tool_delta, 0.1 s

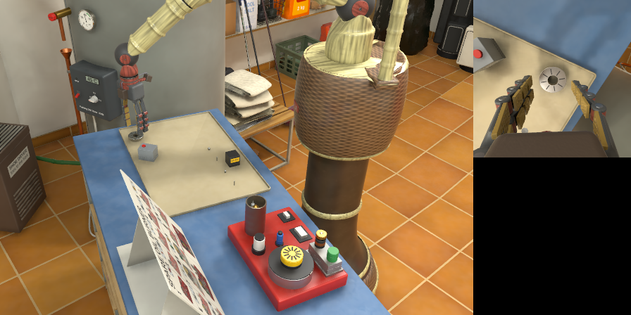R -359 932 1543, 0 100 0, -78 1 63, 70. Base. Camera 997, 1 57 82, 100 -2 0

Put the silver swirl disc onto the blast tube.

R500501507499500500500 B500500500
